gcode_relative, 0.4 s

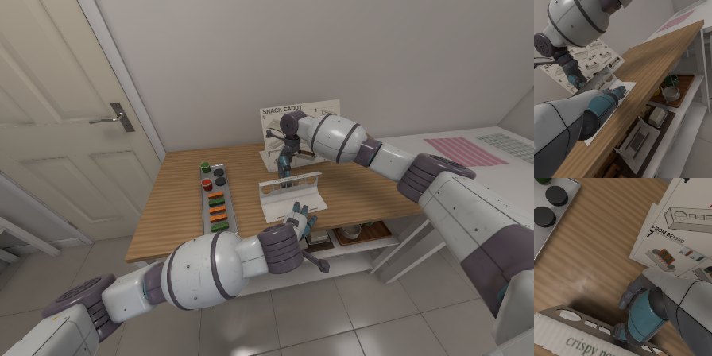R 725 -255 845, -71 12 -69, 69 -7 -72, 31, tips 21 32 154, 30 83 154, 6 83 154. L 483 -194 817, 9 -6 -99, -83 55 -11, 35, tips 72 -128 92, 37 -178 119, 6 -189 126. Camera 218 -23 1389, 70 -20 -68, -27 -96 0

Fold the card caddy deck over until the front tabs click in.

T1 G91 G1 X2.7 Y0.0 Z0.4 A0.0 B0.0 C0.0 S30.3
